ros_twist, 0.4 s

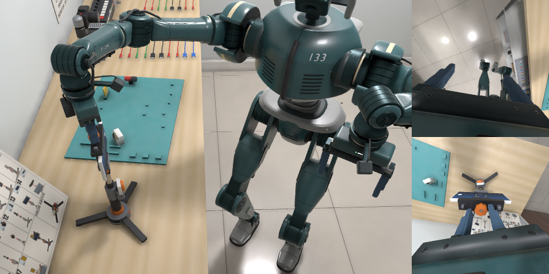R 580 -321 358, 1 1 -100, 53 85 1, 35. L 387 253 353, 0 0 -100, 0 -100 0, 110. Base. Camera 1003 269 1025, -59 -37 -71, -53 85 0

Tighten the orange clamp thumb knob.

right_twist: {linear: {x: 0.000, y: 0.000, z: 0.000}, angular: {x: 0.00, y: 0.00, z: 0.02}}
right_gripper: {position: 0.000}
left_twist: {linear: {x: 0.000, y: 0.000, z: 0.000}, angular: {x: 0.00, y: 0.00, z: 0.00}}
left_gripper: {position: 0.110}
cmd_vel: {linear: {x: 0.000, y: 0.000}, angular: {z: 0.000}}
